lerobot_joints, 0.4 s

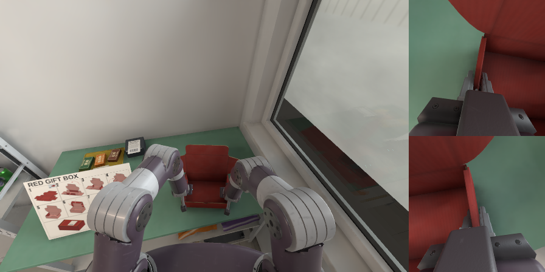R joints -14 30 74 67 28 -21 -13, 457 -126 23, 48 -5 -88, -3 -100 4, 15. L joints -15 37 56 82 23 -22 -11, 465 114 37, 46 3 -89, -3 -100 -5, 18. Torso joints 794. Base. Camera 23 1 874, 72 0 -69, 1 -100 0
{"right_j1.pos": -14.1, "right_j2.pos": 30.2, "right_j3.pos": 74.4, "right_j4.pos": 66.7, "right_j5.pos": 27.5, "right_j6.pos": -20.6, "right_j7.pos": -12.9, "right_grip.pos": 16, "left_j1.pos": -15.2, "left_j2.pos": 37.0, "left_j3.pos": 55.8, "left_j4.pos": 81.7, "left_j5.pos": 22.9, "left_j6.pos": -22.3, "left_j7.pos": -10.7, "left_grip.pos": 20, "t1.pos": 794.3, "forward.pos": 0.0, "left.pos": 0.0, "turn_left.pos": 0.0}

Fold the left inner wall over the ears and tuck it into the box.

{"right_j1.pos": -14.4, "right_j2.pos": 31.3, "right_j3.pos": 74.3, "right_j4.pos": 66.5, "right_j5.pos": 28.1, "right_j6.pos": -22.4, "right_j7.pos": -12.9, "right_grip.pos": 15, "left_j1.pos": -17.4, "left_j2.pos": 38.2, "left_j3.pos": 58.0, "left_j4.pos": 81.8, "left_j5.pos": 26.4, "left_j6.pos": -30.8, "left_j7.pos": -11.6, "left_grip.pos": 10, "t1.pos": 792.4, "forward.pos": 0.0, "left.pos": 0.0, "turn_left.pos": 0.0}
